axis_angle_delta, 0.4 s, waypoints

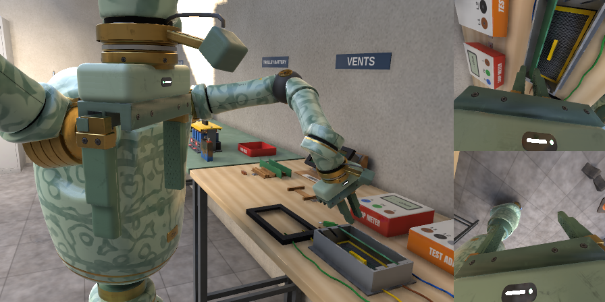R 352 -449 323, 0 0 -100, 0 -100 0, 110. L 571 108 105, 39 31 -87, -67 -55 -49, 15. Base. Camera 517 -727 443, -29 93 -23, 95 30 2

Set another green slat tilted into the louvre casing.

right position: 0.0 0.0 0.0; rotation: -0.87 -0.48 0.05 0.1
left position: -7.0 13.2 -0.4; rotation: -0.62 0.79 0.02 21.4; gripper: 1.9
base: 0.0 0.0 0.0
